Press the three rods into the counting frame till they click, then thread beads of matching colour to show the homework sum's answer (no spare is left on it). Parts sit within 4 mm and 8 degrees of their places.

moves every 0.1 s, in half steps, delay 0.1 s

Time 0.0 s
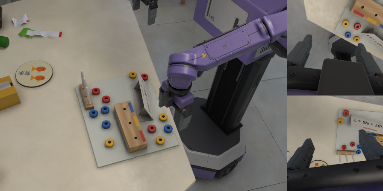C550 R510698517500600500556500417094e514640601 L534710408500600500444500583094e610629432

hold
B503500506
B510500521
L499500497 B519501540
R497502493 L500504493 B525501554
B527501557
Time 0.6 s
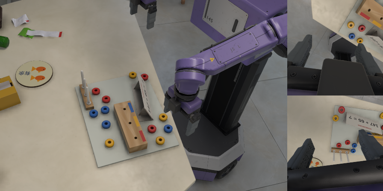C550 R508698507500600499562499421094e507640593 L540710400500600499438500579094e613629429

R501500493 B525501551
B518501538
R503498506 B509500519
R503498508 L500494508
R501498510 L499496507
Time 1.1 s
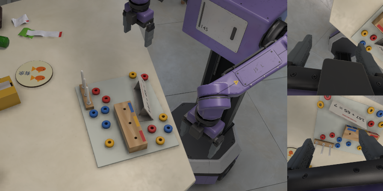C550 R505698485500600500572500430094e491639568 L552711383500600500428500569094e621629424

hold
hold
hold
hold
hold
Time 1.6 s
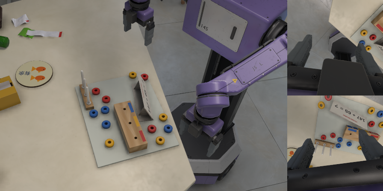C550 R505698486500600500572500430094e491640569 L551711384500600500428500570094e620629424

hold
hold
hold
R499504496501496499460
R496512493501490499460
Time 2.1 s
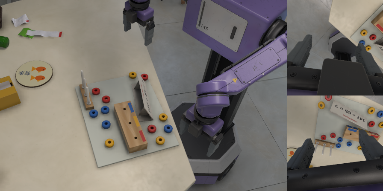C550 R505698486500600500572500430093e491640569 L551711384500600500428500570094e620629424

R490524484506480497460
R485534476507470496469
R479542467509462494500
R476548465510456493500
R477550463510454493500
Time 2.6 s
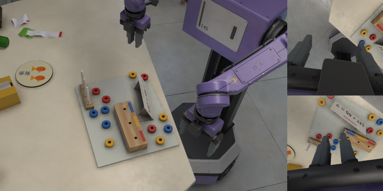C550 R502704482503600505584500445023e489641563 L551711384500600500428500570094e620629424

R477550463511454494500e479528436
R476550465511454497500e482532436
R476550465511454497500
R473552465511454497500
R473550465511456497500
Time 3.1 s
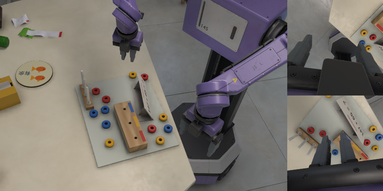C550 R497715474503599515597500478023e485647549 L551711384500600500428500570094e620629424

R470552467513456499500
R469552472513454501500
R468552473513454501500e496540448
R465552473511454503500
R463552474511456503500
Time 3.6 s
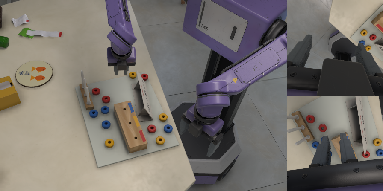C550 R491726468498597525600500509023e484654536 L551711384500600500428500570094e620629424

R460552477511454503500
R459552481511454506500
R458552483511454506500
R458552486510454507500e497544475
R456550487510454507500e494548483
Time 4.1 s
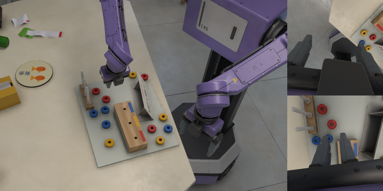C550 R481738463485594531589499545023e484663527 L551711384500600500428500570094e620629424

R455550489508454509500
R455550489510454510500
R455550489508454511500
R458548489508454511500
R459546490507458510500
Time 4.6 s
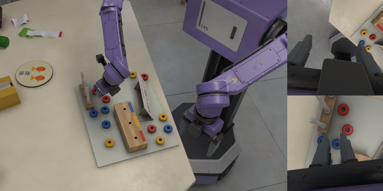C550 R471750460468590530568500573023e483672523 L551711384500600500428500570094e620629424

R462542490506462509500
R470534493504470507500e494530508
R480524494503478506500
hold
hold
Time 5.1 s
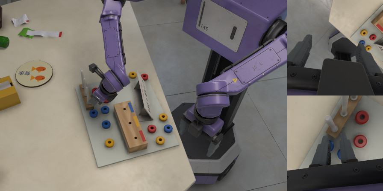C550 R465757458457587525549499587023e483679523 L551711384500600500428500570094e620629424

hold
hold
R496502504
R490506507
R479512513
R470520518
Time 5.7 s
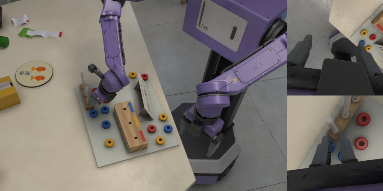C550 R463758459456586525548500588023e482680523 L551711384500600500428500570094e620629424

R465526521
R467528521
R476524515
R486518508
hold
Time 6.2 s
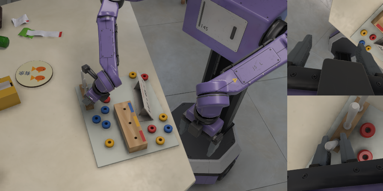C550 R457763463456586525548499588023e481682526 L551711384500600500428500570094e620629424

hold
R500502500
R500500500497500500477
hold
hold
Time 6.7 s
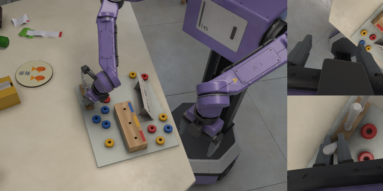C550 R457765463456586524548500588014e481683526 L551711384500600500428500570094e620629424

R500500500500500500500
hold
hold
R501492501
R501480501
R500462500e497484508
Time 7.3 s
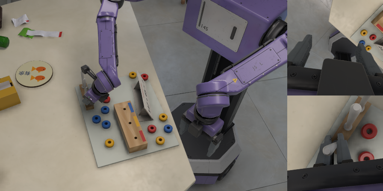C550 R456764463456587524548500588013e481683527 L551711384500600500428500570094e620629424

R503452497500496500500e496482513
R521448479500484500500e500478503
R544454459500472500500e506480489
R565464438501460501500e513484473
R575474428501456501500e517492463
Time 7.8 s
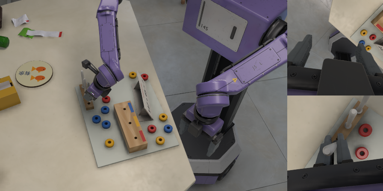C550 R459755460455587520541501591013e480678528 L551710385500600500428500570094e620629424

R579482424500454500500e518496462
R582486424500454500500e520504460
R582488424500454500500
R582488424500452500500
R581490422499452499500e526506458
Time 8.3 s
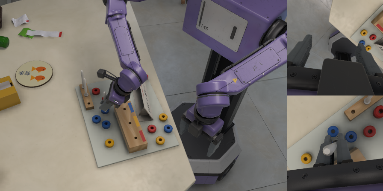C550 R475751446450586506512500599013e485678519 L551711384500600500428500570094e620629424

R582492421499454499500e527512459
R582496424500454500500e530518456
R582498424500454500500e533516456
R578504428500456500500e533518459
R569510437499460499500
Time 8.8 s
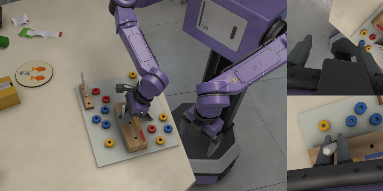C550 R494749427452587487473499596013e491680509 L551710384500600500428500570094e620629424

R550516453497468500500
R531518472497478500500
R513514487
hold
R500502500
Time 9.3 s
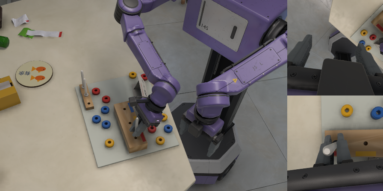C550 R505752417456586476453500588013e496683504 L551711384500600500428500570094e620628424

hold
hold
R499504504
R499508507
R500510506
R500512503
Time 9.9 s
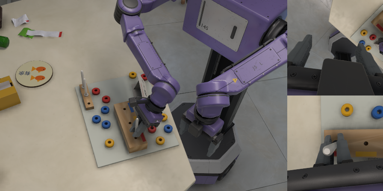C550 R505753418456586476453500588013e495683504 L551711384500600500428500570094e620628424

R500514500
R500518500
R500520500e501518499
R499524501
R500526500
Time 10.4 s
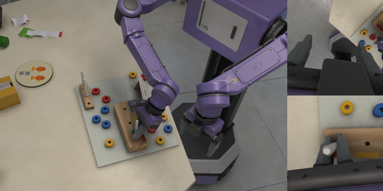C550 R505757418456586476453500588013e496685504 L551711384500600500428500570094e620628424

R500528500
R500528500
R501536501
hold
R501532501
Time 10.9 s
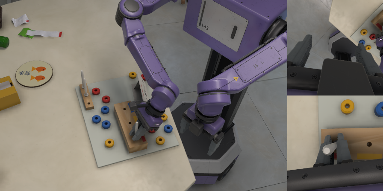C550 R505759418455586475453501588013e496687504 L552710385500600500428500570094e620629424

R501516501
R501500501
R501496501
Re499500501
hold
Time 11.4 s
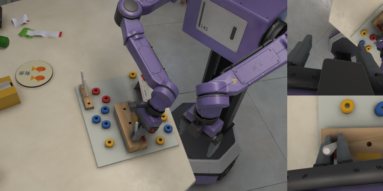C550 R505759418456586476453500588013e496686504 L551711384500600500428500570094e620629424

hold
hold
R500496500500498500517
hold
hold
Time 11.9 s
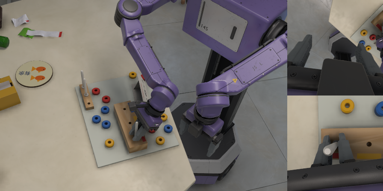C550 R505759418456586476453500588018e496686504 L551711384500600500428500570094e620629424

hold
R500500500
R500490500
R501472501
R501442501e493476504
R500416503e493460507
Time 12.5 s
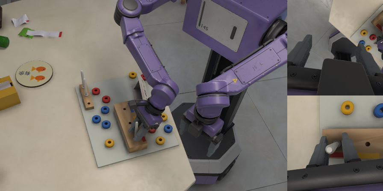C550 R505756418456586475452500588030e495685504 L551711384500600500428500570094e620629424

R497394503501502501500e494450508
R496386510e493442513
R486406540500506500500e477446534
R474438573501508499500e459456561
R462480603501510499500e445474583
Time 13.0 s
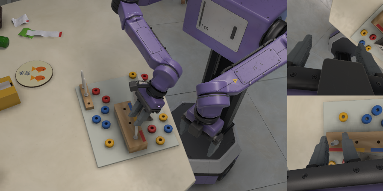C550 R504735422455586476454500589030e493675508 L551711384500600500428500570094e620629424

R454512616501510499500e445492589
R449532616500510500500e446504596
R445542614501510501500e452512599
R437544607501510501500
R428546603503510500500
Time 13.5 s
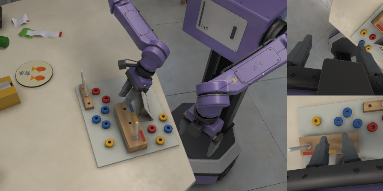C550 R493737445454586479460501592030e481672527 L551711384500600500428500570094e620629424

R418546596501510499500e471524605
R411544589501510499500e478528603
R405544580500510500500e486532596
R404544573500510500500e493528589
R411550563501508501500e497528571
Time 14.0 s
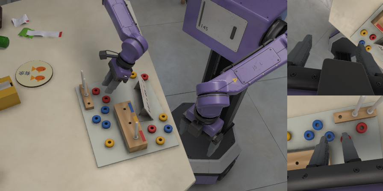C550 R475747465453587483467501594030e475677550 L551710384500600500428500570094e620629424

R422554555501508501500e500526557
R446548537
R469538523500504500500
R489522508
hold
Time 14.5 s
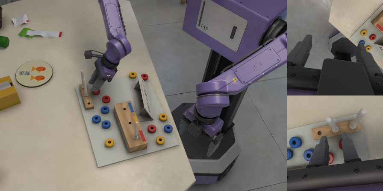C550 R461757475452587485471500596030e475682561 L551711384500600500428500570094e620629424

R500502500
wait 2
R496502499
R489506497
R479512493
R469520491
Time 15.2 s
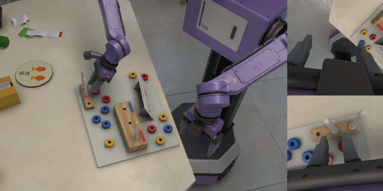C550 R461758475452587486471500596030e475683561 L551711384500600500428500570094e620629424

R463526489
R465528490
R475524491
R484518496
hold
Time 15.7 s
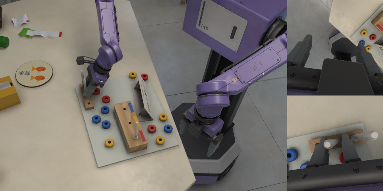C550 R454763472452587486471500596030e475684558 L551711384500600500428500570094e620629424

R497504500
hold
R500500500500500500470
R500500500
hold
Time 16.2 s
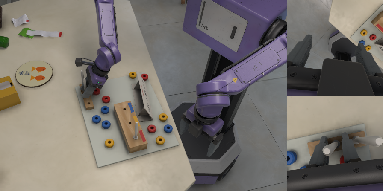C550 R453765472452587486471500596018e475685558 L551711384500600500428500570094e620629424

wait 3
R500492500
R500480500
R500464500e500492511
R506452497e501490510
R526448480
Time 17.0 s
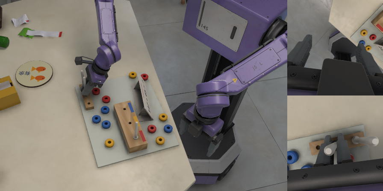C550 R453762472452587486471500596013e475684558 L551711384500600500428500570094e620629424

R551450458500496500500
R574462441500494500500
R586472431500494500500e503486429
R592480428500494500500e507490419
R592484425500494500500e512496412
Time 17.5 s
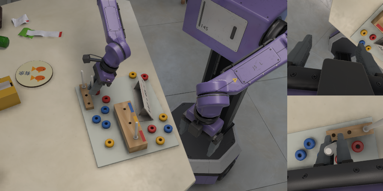C550 R463752464452587484469500595013e475680551 L551711384500600500428500570094e620629424

R592488425500492500500e517494410
R595490425500492500500e521494411
R595494425500492500500e529492410
R594494427499492499500e534496410
R585502432e537502415
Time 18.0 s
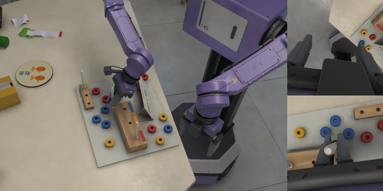C550 R484750447453587482464500593013e479679531 L551711384500600500428500570094e620629424

R574510441499494499500e534508429
R551518461e527514448
R531520477500496500500
R513514490
hold
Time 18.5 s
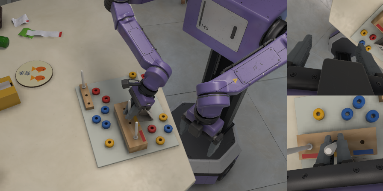C550 R498752436454587480460500592013e485680517 L551711384500600500428500570094e620628424

hold
hold
R500506500
R500514500
R500520500
R500522500
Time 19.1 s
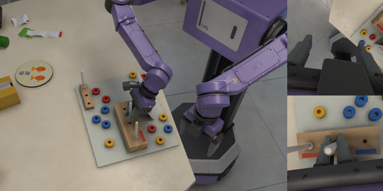C550 R499754435454587480460500592013e486681516 L551711384500600500428500570094e620628424

R500522500
R501524501
R501526501
R501528501e501520499
R499528501
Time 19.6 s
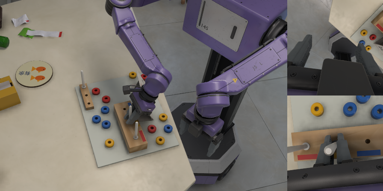C550 R499759435454587480460500592013e486683516 L551711384500600500428500570094e620628424

R499534501
R500534503
R500532503
R500516503
R500502503
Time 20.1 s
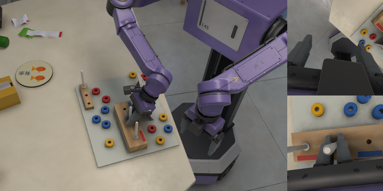C550 R499759435453586479460501592013e487684515 L552710385500600500428500570094e620628424

R500498503
hold
hold
hold
hold
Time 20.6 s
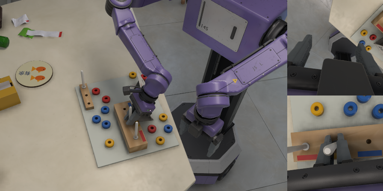C550 R499759435454587480460500592013e486683516 L551711384500600500428500570094e620629424

R500498503500500500517
hold
hold
R500498500
hold
R499486499e496500504
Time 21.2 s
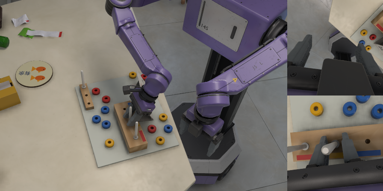C550 R499759435454587480460500592030e486683516 L551710384500600500428500570094e620628424

R500470500
R500438500
R501408501e494450514
R499384504e493440521
R494380517e491440528
